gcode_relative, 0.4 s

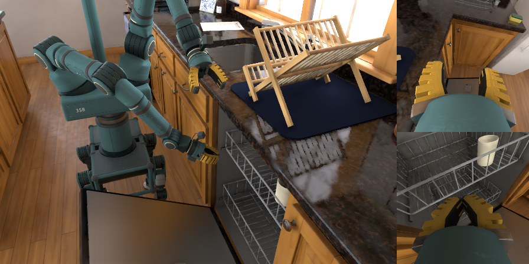R 496 379 675, 38 82 -42, 91 -42 0, 0. L 628 296 1072, 86 3 -50, 3 -100 0, 61. Camera 1370 12 1448, -78 26 -56, 32 95 -1

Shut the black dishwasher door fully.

T1 G91 G1 X-5.5 Y-91.7 Z-10.7 A0.3 B-0.2 C-2.8 S0.0
T2 G91 G1 X0.0 Y0.0 Z0.0 A0.0 B0.0 C0.0 S60.0
